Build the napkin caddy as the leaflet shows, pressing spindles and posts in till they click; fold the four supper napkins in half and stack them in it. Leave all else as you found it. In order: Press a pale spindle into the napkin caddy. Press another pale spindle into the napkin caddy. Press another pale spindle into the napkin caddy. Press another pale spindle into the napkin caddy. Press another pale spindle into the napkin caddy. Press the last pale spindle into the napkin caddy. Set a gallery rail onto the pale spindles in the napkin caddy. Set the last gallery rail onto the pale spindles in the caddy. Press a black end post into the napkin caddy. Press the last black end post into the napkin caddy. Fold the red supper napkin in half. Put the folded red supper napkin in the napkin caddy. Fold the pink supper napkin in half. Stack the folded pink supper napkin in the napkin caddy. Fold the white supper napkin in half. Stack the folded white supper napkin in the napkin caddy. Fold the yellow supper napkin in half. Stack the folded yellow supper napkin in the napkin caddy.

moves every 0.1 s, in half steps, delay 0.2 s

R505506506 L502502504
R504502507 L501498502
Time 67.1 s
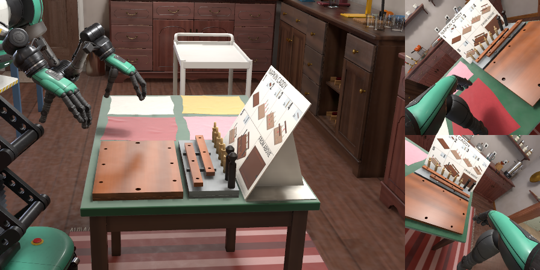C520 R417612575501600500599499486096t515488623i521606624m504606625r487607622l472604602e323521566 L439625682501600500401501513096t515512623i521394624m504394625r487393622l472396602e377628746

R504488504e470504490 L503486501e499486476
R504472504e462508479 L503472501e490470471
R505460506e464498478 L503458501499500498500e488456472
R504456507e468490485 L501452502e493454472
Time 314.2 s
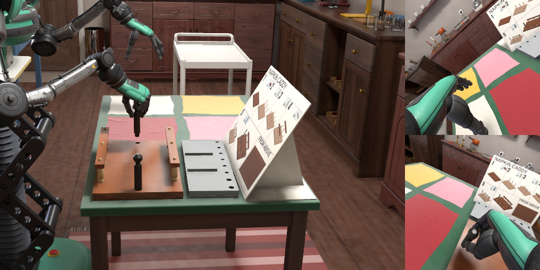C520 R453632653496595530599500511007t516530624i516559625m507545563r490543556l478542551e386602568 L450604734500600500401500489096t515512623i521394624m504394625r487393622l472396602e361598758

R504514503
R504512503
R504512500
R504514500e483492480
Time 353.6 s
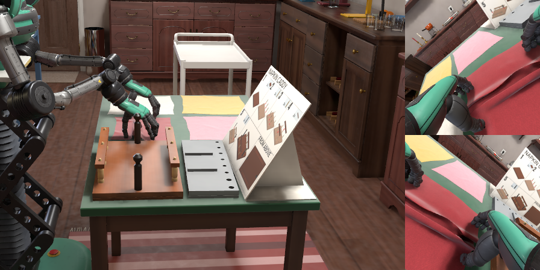C520 R452658678502600505600498505072t515503624i521591626m504590625r488592621l472591608e394608597 L449658728502600497400502495074t515498624i521410625m504409625r487409621l472407608e345606744

Lt501497501
Rt501501500
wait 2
Rt501499500i500502500m500502500r500501500l500503499 Lt501499500i500498500m500498500r500497500l500498500
Rt501492500i500507500m500508500r500507500l500507497 Lt501505500i500492500m500492500r500492500l500494498
Rt501485499i500511500m500513500r500512500l500510495 L503508501t501512499i500487499m500487500r500487500l500490496
R503510501t501481496i500509499m500513499r500513500l499510495 Lt501517497i500488499m500487500r500491500l500491495
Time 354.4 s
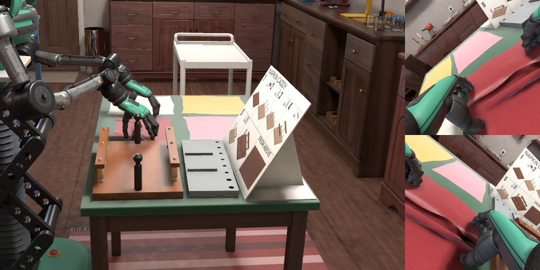C520 R452658678502600505600498505076t515503625i521594626m504593625r488594621l472594607e394608597 L449658728502600497400502495077t515498625i521406626m504406625r487406621l472405607e345606744

Rt501482495i500507499m500508500l499507496 L500510500t501516496r500494500
Rt501488495l499505497 Lt500510496r500496500
Rt500495498 Lt500504499
Rt499503502m500501500 L504508500t499497501
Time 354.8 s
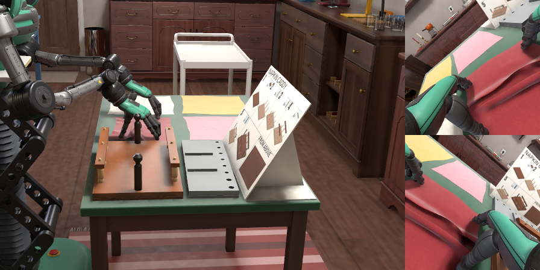C520 R452658678502600505600498505096t516482621i521604625m504606625r488607621l472602604e394608597 L449658728503600497400503495096t516516621i521394624m504394625r487395621l473399604e344606744

R505508502t499506503i500501500 Lt499495502m499500500
Rt499505502 L504508500
R503508501t499503501
Rt499503501m500502500 L505510502t500497501m500499500
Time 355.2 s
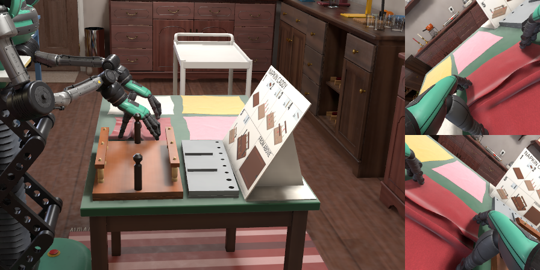C520 R452658678503600505600497505096t515485622i521606624m504606625r488607621l472601604e394608597 L449658728503600497400503495096t515514622i521394624m504394625r487393621l473399604e344606744

Rt499504501
Lt500496501
R505510502 L503508501
Rt500504501 Lt500495502
Rm501501500 L505508502m500499500
